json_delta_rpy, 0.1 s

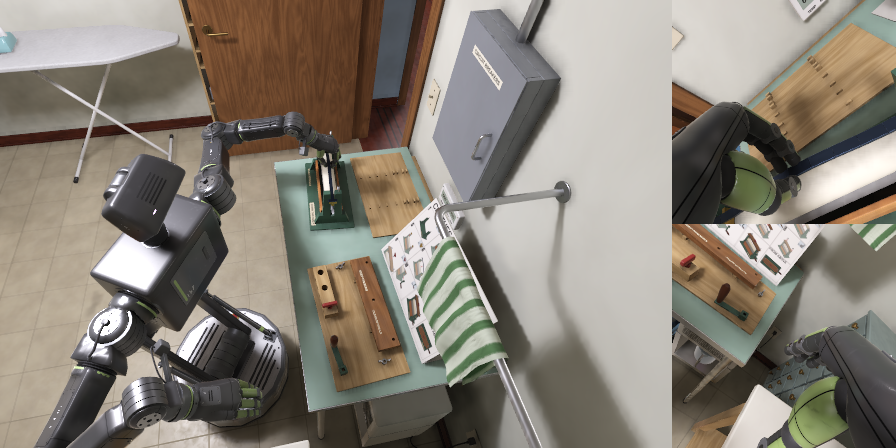R 339 -257 292, 1 0 -100, 82 57 1, 96, tips 15 -12 123, 21 106 124, 4 106 125, -13 107 122, -28 104 102. L 258 595 178, 4 6 -100, -88 -47 -6, 7, tips 14 -35 124, 24 -56 125, 6 -58 125, -10 -43 56, -22 -41 51. Base. Camera 595 -357 1212, -17 56 -81, 94 34 3

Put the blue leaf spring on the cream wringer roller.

{"left": {"grip": 0.00, "thumb": {"thumb_x": -0.9, "thumb_y": 5.5, "thumb_z": 2.0}, "index": {"index_x": 1.4, "index_y": -3.3, "index_z": 0.6}, "middle": {"middle_x": 0.5, "middle_y": -2.3, "middle_z": 0.7}}}
